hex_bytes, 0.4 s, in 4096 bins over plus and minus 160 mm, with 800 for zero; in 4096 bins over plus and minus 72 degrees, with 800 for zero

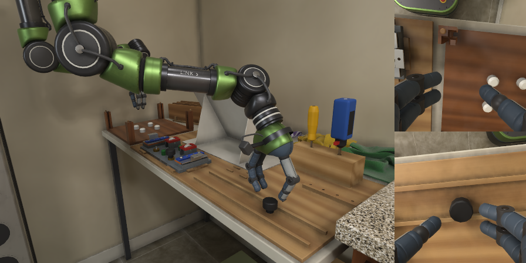R 152 297 540, 0 100 0, -57 0 82, 44, tips 0 -31 145, 12 30 146, -12 30 147. L -274 200 1167, 0 100 0, -58 0 82, 44, tips 0 31 146, 12 -30 146, -12 -30 147. Base. Camera 366, -1 28 96, 100 5 0

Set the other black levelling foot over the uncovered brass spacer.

8147FD9657FA80E800A5D800800800800800800800800800800800800800800800A63800800800800800800800800800800800800
